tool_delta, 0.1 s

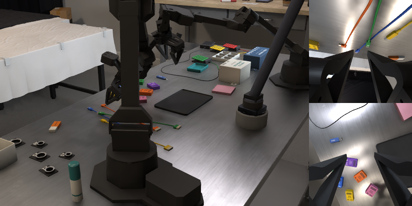R 58 408 1386, 12 95 29, 61 16 -77, 54. L -162 480 1158, -62 75 24, -34 3 -94, 27. Camera 535, -1 39 92, 100 1 0

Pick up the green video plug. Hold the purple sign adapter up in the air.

R496496504504501485500 L500500500500500500501
